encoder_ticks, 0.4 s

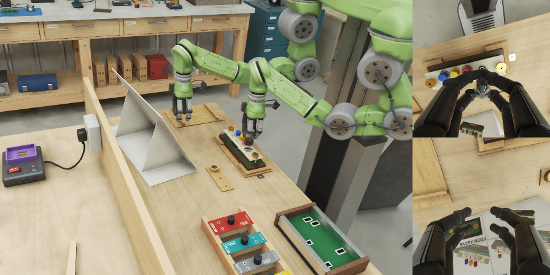R joints 12 -21 89 43 122 146 28, 479 -284 126, 0 0 -100, 14 99 0, 33, tips 18 -24 146, 18 24 147, -18 24 147, -18 -24 147. L joints -55 -39 94 58 60 -148 10, 282 -86 118, 0 1 -100, 26 97 0, 0, tips 19 6 145, 18 -4 146, -18 -3 146, -18 7 146. Torso joints 749. Base. Camera 955 866 837, -38 -75 -54, -91 41 8
2188,1813,3065,2535,3435,3704,2363,33,18,-24,146,18,24,147,-18,24,147,-18,-24,147,1426,1602,3118,2703,2731,365,2159,0,19,6,145,18,-4,146,-18,-3,146,-18,7,146,749,0,0,2048

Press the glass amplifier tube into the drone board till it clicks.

2187,1813,3065,2535,3435,3703,2364,33,18,-25,146,18,24,147,-18,24,147,-18,-23,147,1424,1609,3061,2732,2696,410,2125,0,19,-25,123,18,40,109,-18,40,108,-18,-36,110,749,0,0,2048
